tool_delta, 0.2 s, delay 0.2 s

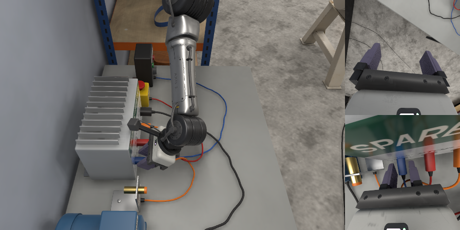R -68 624 350, -62 79 1, 1 0 100, 30. L 457 261 143, -30 95 -11, -32 1 95, 94. Camera 1569, 1 78 63, 100 -1 0

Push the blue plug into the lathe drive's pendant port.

R506500485500500500500 L500500500
